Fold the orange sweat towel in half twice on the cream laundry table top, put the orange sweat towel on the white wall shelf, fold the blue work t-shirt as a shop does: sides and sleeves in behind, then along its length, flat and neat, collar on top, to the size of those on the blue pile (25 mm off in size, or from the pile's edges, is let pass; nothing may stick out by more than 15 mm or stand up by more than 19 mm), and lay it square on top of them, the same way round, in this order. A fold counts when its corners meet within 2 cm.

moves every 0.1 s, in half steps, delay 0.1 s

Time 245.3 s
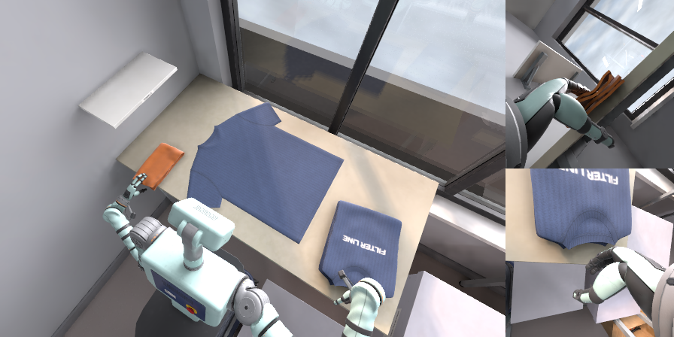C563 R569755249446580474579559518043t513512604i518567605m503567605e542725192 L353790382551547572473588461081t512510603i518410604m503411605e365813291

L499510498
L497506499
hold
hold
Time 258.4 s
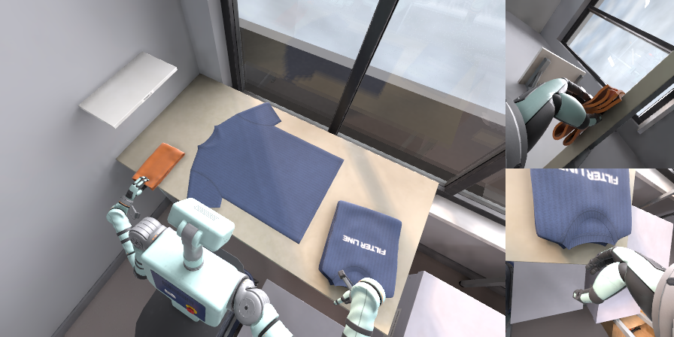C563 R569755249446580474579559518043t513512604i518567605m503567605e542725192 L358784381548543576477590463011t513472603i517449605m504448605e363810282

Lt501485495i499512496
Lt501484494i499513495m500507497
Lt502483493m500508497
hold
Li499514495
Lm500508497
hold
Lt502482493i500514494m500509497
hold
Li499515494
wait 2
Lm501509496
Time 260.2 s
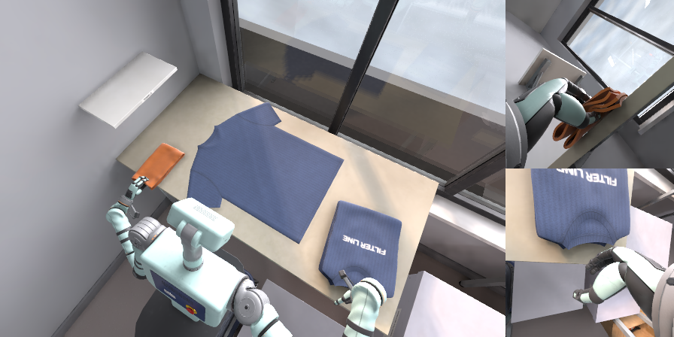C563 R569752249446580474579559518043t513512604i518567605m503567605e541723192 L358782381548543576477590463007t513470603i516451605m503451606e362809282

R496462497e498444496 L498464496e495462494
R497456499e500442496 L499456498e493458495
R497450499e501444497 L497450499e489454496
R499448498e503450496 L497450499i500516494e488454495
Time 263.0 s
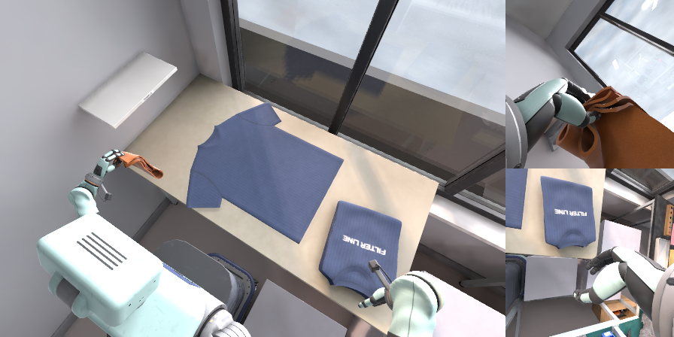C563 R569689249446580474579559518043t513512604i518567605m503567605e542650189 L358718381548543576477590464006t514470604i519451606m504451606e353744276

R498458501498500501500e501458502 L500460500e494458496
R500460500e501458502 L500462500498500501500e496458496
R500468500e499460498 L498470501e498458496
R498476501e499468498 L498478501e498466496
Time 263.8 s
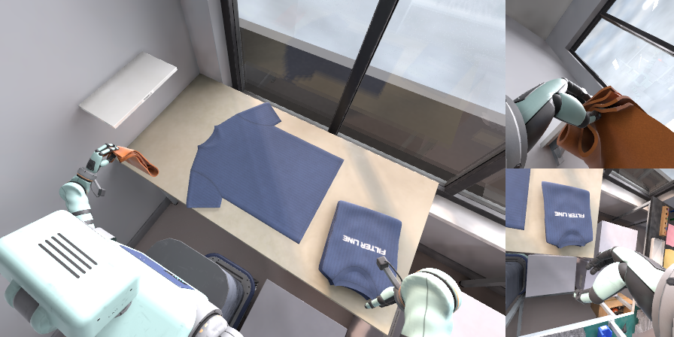C563 R569679249446580474579559518043t513512604i518567605m503567605e542636189 L358708381548544576477590463006t514470604i519451606m504451606e351729275

hold
L498496501
hold
hold
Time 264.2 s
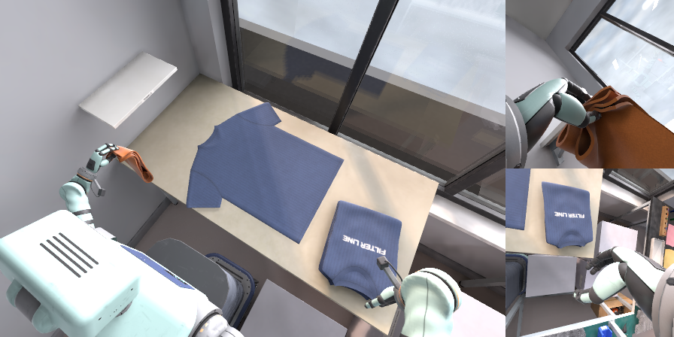C563 R569679249446580474579559518043t513512604i518567605m503567605e542636189 L358708381548544576477590463006t514470604i519451606m504451606e351730275

hold
hold
hold
hold
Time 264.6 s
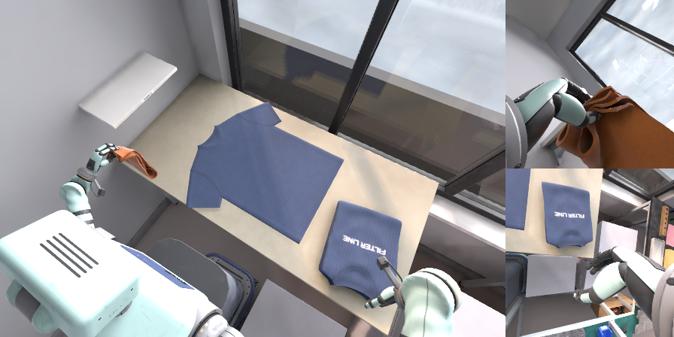C563 R569679249446580474579559518043t513512604i518567605m503567605e542636189 L358708381548544576477590463006t514470604i519451606m504451606e351730275

hold
hold
hold
hold
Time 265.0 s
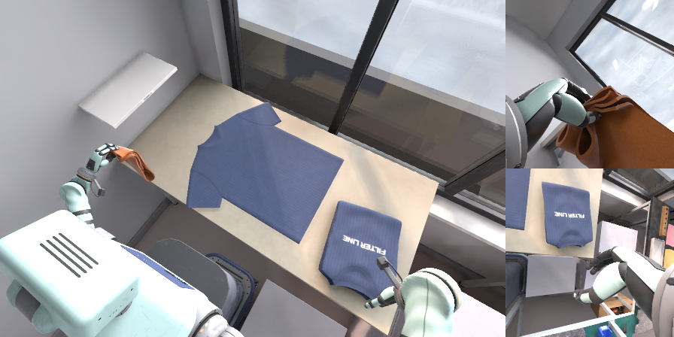C563 R569679249446580474579559518043t513512604i518567605m503567605e542636189 L358708381548544576477590463006t514470604i519451606m504451606e351730275

hold
hold
hold
hold
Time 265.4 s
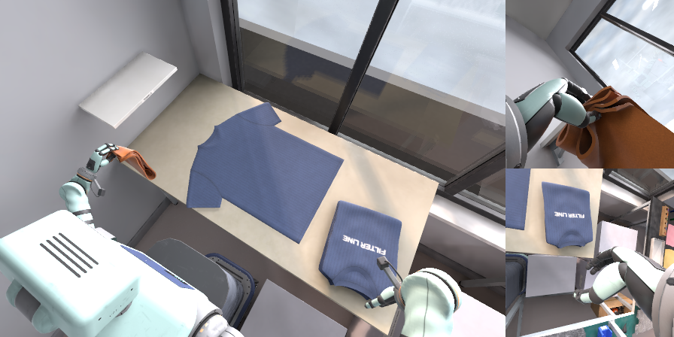C563 R569679249446580474579559518043t513512604i518567605m503567605e542636189 L358708381548544576477590463006t514470604i519451606m504451606e351730275

hold
hold
hold
hold
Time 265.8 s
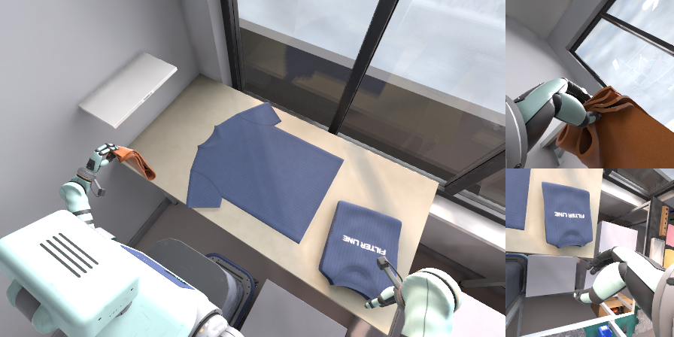C563 R569678249446580474579559518043t513512604i518567605m503567605e542636189 L358708381548544576477590463006t514470604i519451606m504451606e351730275

hold
hold
hold
hold
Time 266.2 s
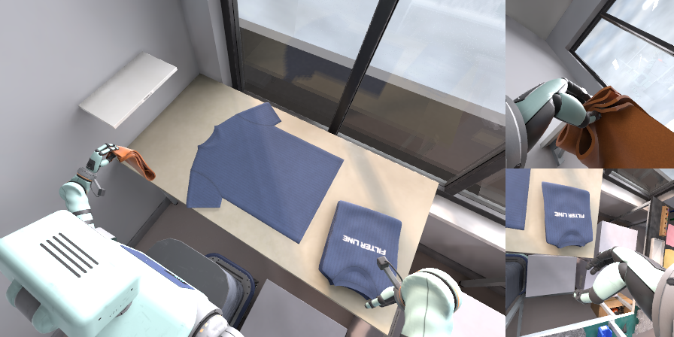C563 R569678249446580474579559518043t513512604i518567605m503567605e542636189 L358708381548544576477590463006t514470604i519451606m504451606e351730275

hold
hold
hold
hold
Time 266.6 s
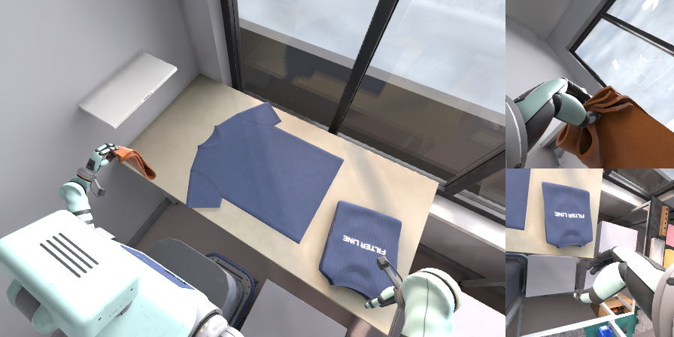C563 R569678249446580474579559518043t513512604i518567605m503567605e542636189 L358708381548544576477590463006t514470604i519451606m504451606e351729275

hold
hold
hold
hold
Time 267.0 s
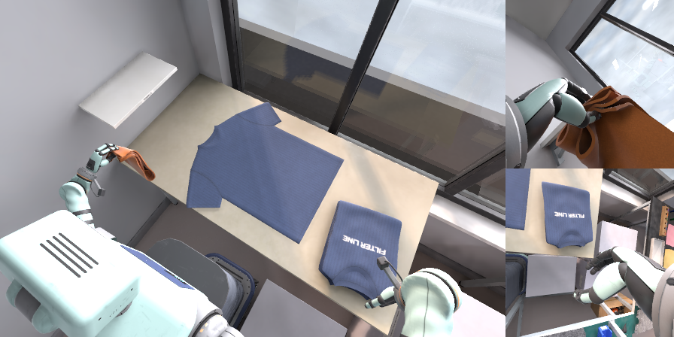C563 R569678249446580474579559518043t513512604i518567605m503567605e542636189 L358708381548544576477590463006t514470604i519451606m504451606e351729275

hold
hold
hold
hold
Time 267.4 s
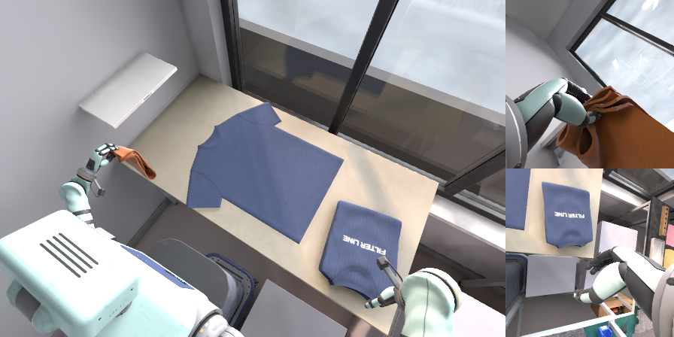C563 R569678249446580474579559518043t513512604i518567605m503567605e542636189 L358708381548544576477590463006t514470604i519451606m504451606e351729275

hold
Le518506509
Le542514522
R501498502 Le555518530
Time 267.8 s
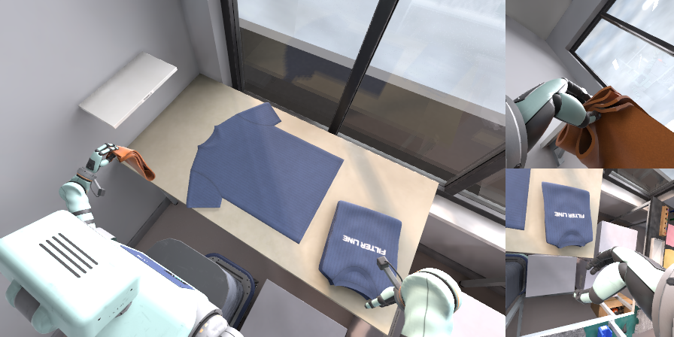C563 R569678249446580474579559518043t513512604i518567605m503567605e542636189 L358708381548543576477590463006t514470604i519451606m504451606e353730276

L498492501e546514529
L494474496496498502500e509502513
L487460493494496505500e478494500
L485454492494496505500
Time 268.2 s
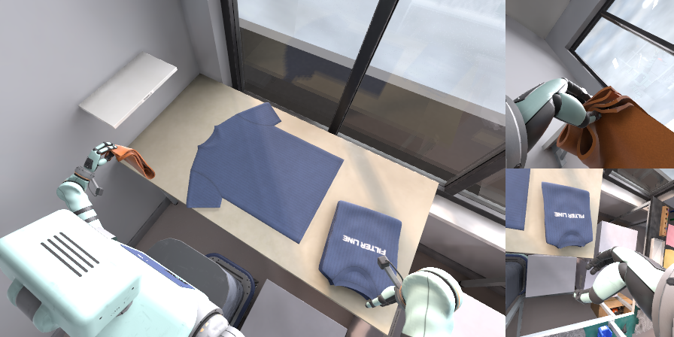C563 R569679249446580474579559518043t513512604i518567605m503567605e542636189 L357704381547546576476589461006t514470604i519451606m504451606e360732281

L485452492493498504500
L487450491493498504500
L488448495493496504500
L490446498494496505500
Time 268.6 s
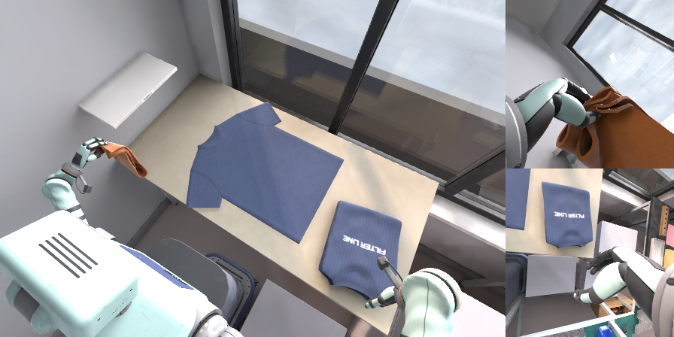C563 R569678249446580474579559518043t513512604i518567605m503567605e542636189 L354694378543552574474586455006t514470604i519452606m504451606e351730280

L491446500494498505500e450478516
L492444502493498504500e450476520
L493442504493496504500e446472522
L496440504495496503500e445466525
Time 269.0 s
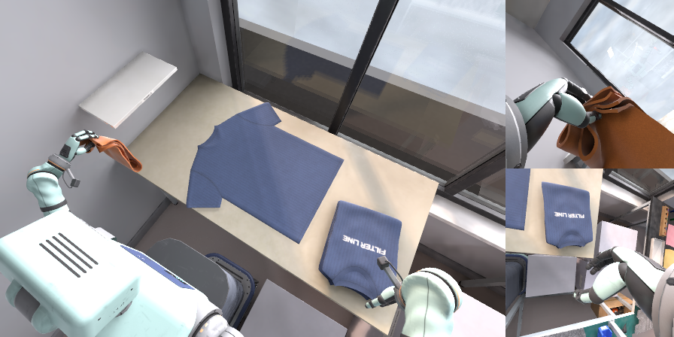C563 R569679249446580474579559518043t513512604i518567605m503567605e542636189 L352682378540558571472582449006t514470604i519452606m504451606e339725283

L496438504495496503500e446462527
L496434504495498503500e447456529
L496434506496498502500e448452530
L496436506496496502500e450448529
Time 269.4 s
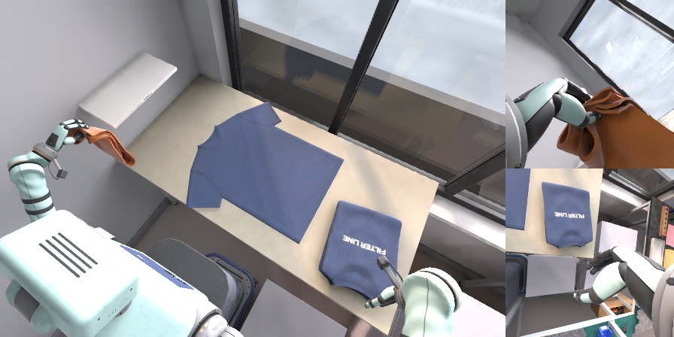C563 R569678249446580474579559518043t513512604i518567605m503567605e542636189 L351669379537562569471578445006t514471604i519452606m504452606e326716289

L495436507496496504500e453444530
L495434507496498504500e455438531
L496436509495498503500e460438531
L496436513496496502500
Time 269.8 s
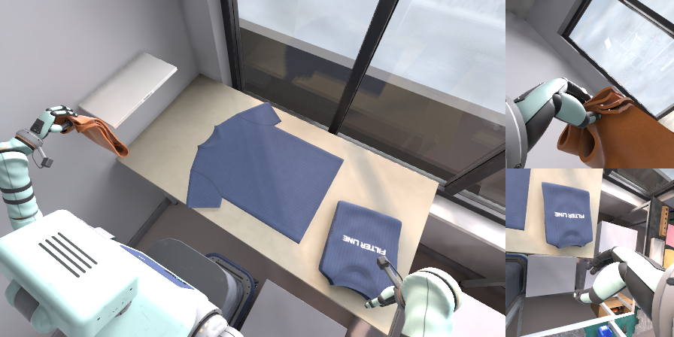C563 R569678249446580474579559518043t513512604i518567605m503567605e542636189 L350653381533567567470575440006t514471604i519452605m504452606e313699297

L496432520496496502500
L498430528
L499432534498496501500
L500438540498496501500e495442549
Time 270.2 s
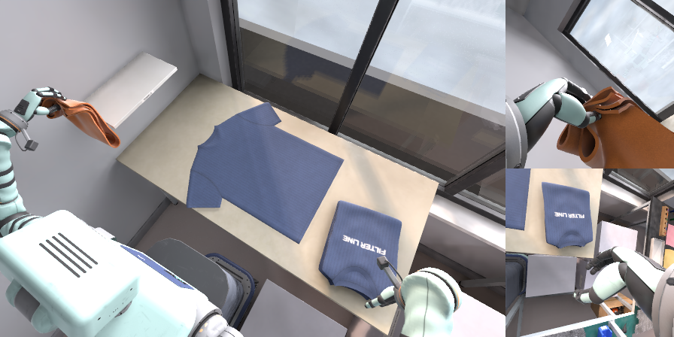C563 R569678249446580474579559518043t513512604i518567605m503567605e542636189 L349640386532569566471573438006t514471604i519452605m504452606e308687304

L502448544498496501500e503450550
L503462546499498503500
L504474547499498503500
L504480554
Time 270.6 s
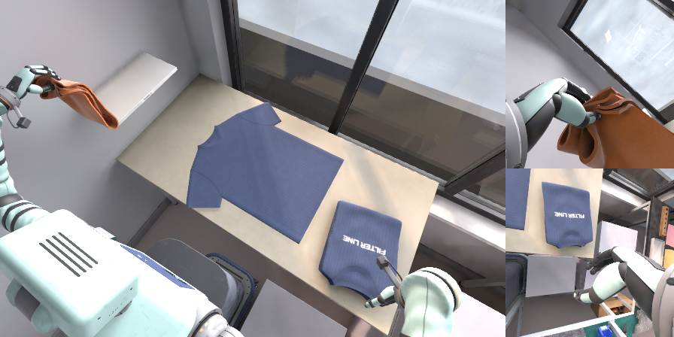C563 R569679249446580474579559518043t513512604i518567605m503567605e542636189 L350631396529571564471571436006t514471604i519452605m504452606e307675313

L507484559
L510486564
L512488568
L515492566
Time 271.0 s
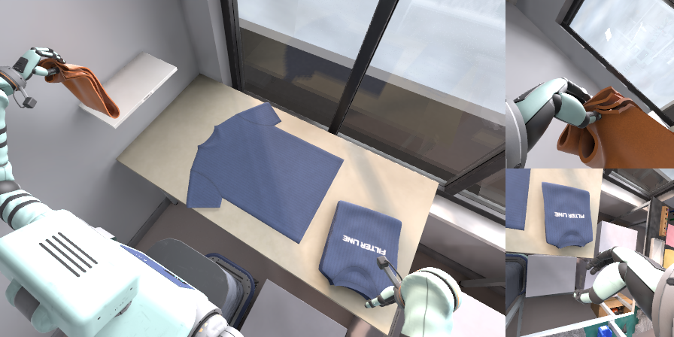C563 R569678249446580474579559518043t513512604i518567605m503567605e542636189 L351627410529571564471570435006t514471604i519452605m504452606e309666320

L517496565
L520496562
L520498557
L519500555
